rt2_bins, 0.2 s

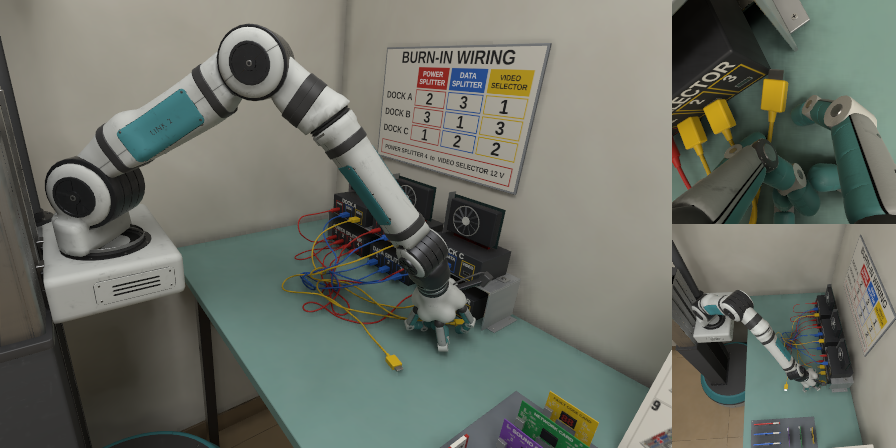R 639 -345 811, 53 5 -85, -84 -5 -53, 39, tips 0 28 100, 23 -8 146, 16 22 108, -16 22 108, -24 -8 147. Base. Camera 16 -758 1305, 56 75 -36, 81 -58 6

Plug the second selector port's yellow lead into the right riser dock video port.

0 124 123 128 128 128 128 193 128 128 128 128 129 129 128 128 128 128 128 128 128 128 128 128 128 128
